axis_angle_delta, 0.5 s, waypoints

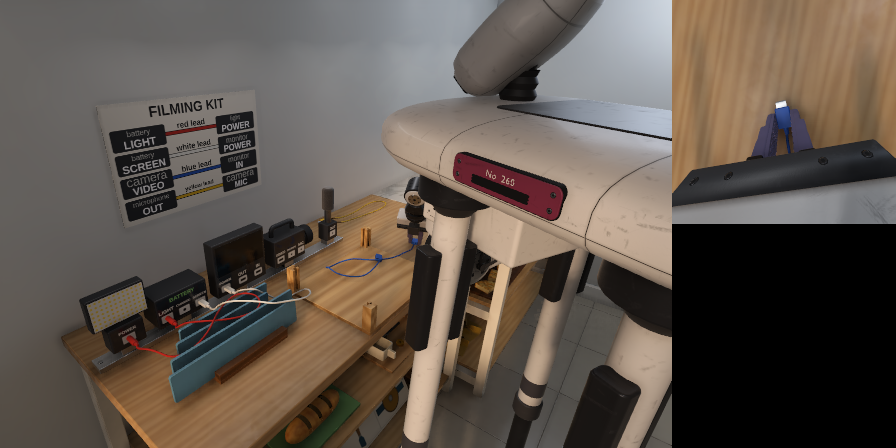R 661 -225 16, 32 -30 -90, -70 -71 -1, 19. Base. Camera -280 520 606, 82 -40 -42, -43 -90 1

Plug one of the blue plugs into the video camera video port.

position: 0.1 5.6 12.8; rotation: -0.10 -0.01 1.00 8.7; gripper: 0.9
base: 0.0 0.0 0.0
